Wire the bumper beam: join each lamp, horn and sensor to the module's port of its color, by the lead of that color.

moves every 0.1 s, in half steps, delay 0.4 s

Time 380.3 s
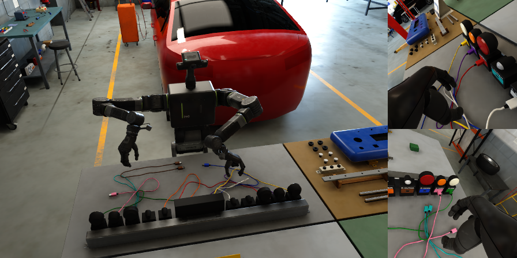C534 R409744548510599491446498416044t515517624i523576625m507576626r490541566l479539560e358704624 L540766543502599486401500483044t515483624i524424625m506423625r490460566l479461560e569697598

B506442475
B506440475
B506442476
B506443476
B505446477
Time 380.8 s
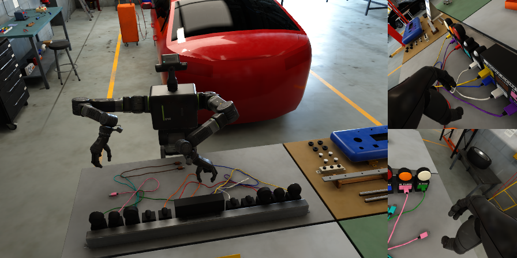C534 R371744549510599491439498421044t515517624i523576625m507576626r490541566l479539560e329704629 L501766532502599486400500492044t515483624i524424625m506423625r490460566l479461560e537697586

B505450479
B505456481
B504463484
B503471487
B502480492
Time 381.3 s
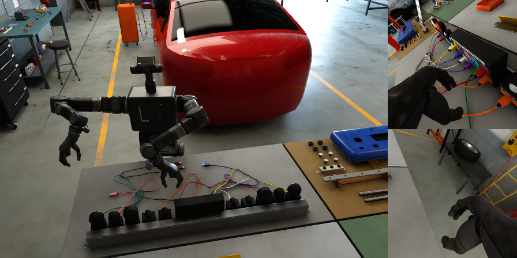C534 R329745553509599490432499427044t515517624i523576625m507576626r490541566l479539560e295704637 L458766525501599486400501501044t515483624i524424625m506423625r490460566l479461560e498697575

B501488495
hold
hold
hold
hold
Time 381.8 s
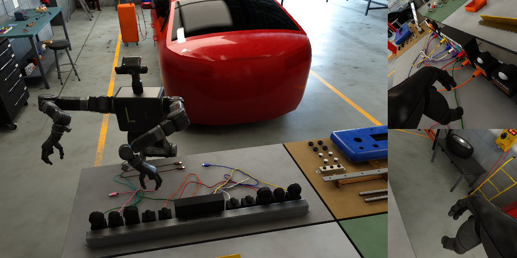C534 R308745557509599489429499430044t515517624i523576625m507576626r490541566l479539560e275704643 L435766523500599486400501506044t515483624i524424625m506423625r490460566l479461560e475697570

hold
hold
hold
hold
hold
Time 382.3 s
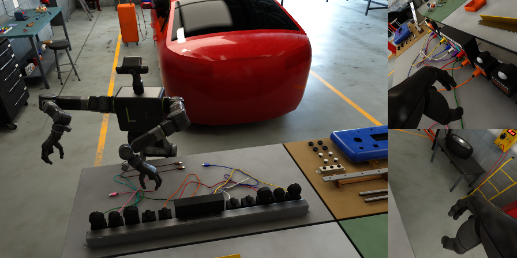C534 R308744557508599489428498430044t515517624i523576625m507576626r490541566l479539560e274704644 L435766523500599486400500506044t515483624i524424625m506423625r490460566l479461560e474697570

hold
L490504500
L474514494
L453528487
L437540482
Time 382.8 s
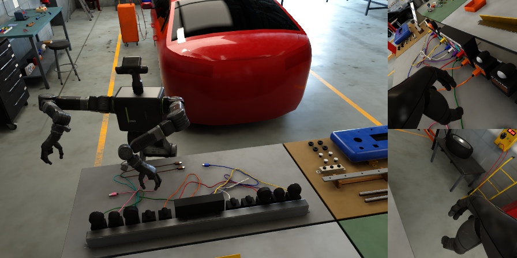C534 R307744557508599489428498430044t515517624i523576625m507576626r490541566l479539560e274704644 L435766523500599486400500506044t515483624i524424625m506423625r490460566l479461560e473697570

L427544478500498500500
L428542480
L445532485e433544502
L465520492e460542501
L487508497
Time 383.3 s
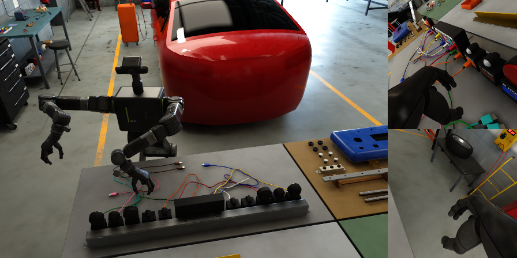C534 R307744557508599489428498430044t515517624i523576625m507576626r490541566l479539560e274704644 L423772520500599487400501506044t515483624i524424625m506423625r490460566l479461560e463702568

hold
hold
hold
hold
L509514502499504502500t500495500i500504500m500505500
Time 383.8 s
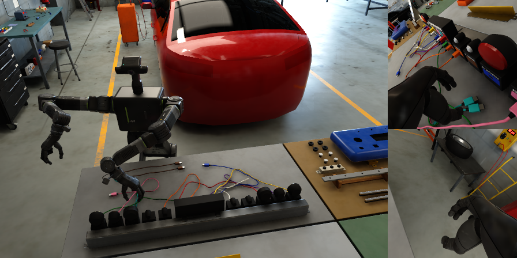C534 R307744557508599489428498430044t515517624i523576625m507576626r490541566l479539560e274704644 L413779516500599487400501505044t515483624i524424625m506423625r490460566l479461560e449712568

L516530503499508502500
L523546504500512500500i500504500
L523552504500512500500t500492499i500504500m500503499r500500499l500500499
L515546504499508502500t500499500i500501500m500501500r499500500l501500500
L506534502499504502500t500491498i500504499m500505499r500500499l500500499
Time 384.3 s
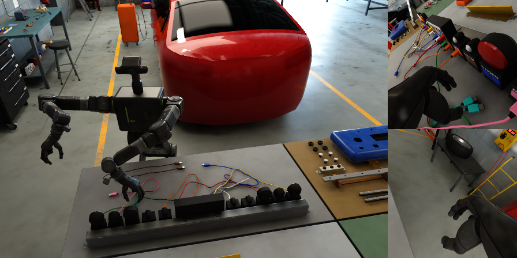C534 R307744557508599489428499430044t515517624i523576625m507576626r490541566l479539560e274704644 L413781516499599486400500507040t515481624i524426625m506425625r490460566l479461560e450713568

L497518500t500503501i500499501m500500501r500500501l500500501
L492510501i500499501
L486508499t500507502
L484510494t500506501e476522504
L485504487e476524504
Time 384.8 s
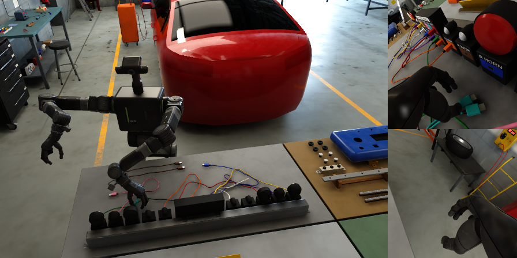C534 R307744557508599489428499430044t515517624i523576625m507576626r490541566l479539560e274704644 L417792517498599486401500514027t515473623i524431625m506431624r490460565l479461559e454718567

L489500485e481520505
L496498489e487514503
L504498495t501500500e497514500
Le500508500
Lt501499500
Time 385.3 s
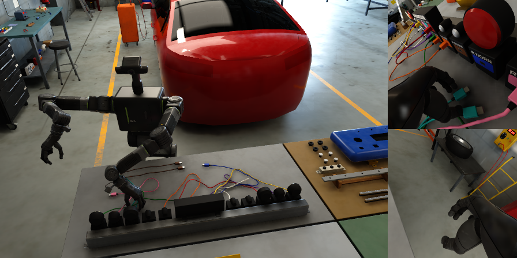C534 R307745557508599489428499430044t515517624i523576625m507576626r490541566l479539560e274704644 L413794515498599486401500514035t515479625i524429626m506429625r490460566l478461560e450721568

L503498500t500499500
hold
hold
hold
L504500498500494500500
